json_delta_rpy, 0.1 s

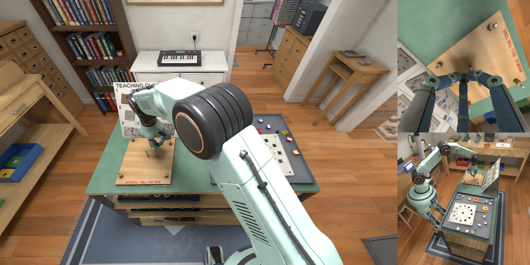R 465 401 122, 1 -1 -100, -42 91 -1, 13, tips 0 -14 146, 13 7 146, -15 7 147. Base. Head 0 50. Camera 47 211 702, 64 0 -77, 0 -100 0

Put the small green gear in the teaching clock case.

{"arm": {"grip": 0.00}, "base": {"forward": 0.0, "left": 10.6, "turn_left": 0.0}}
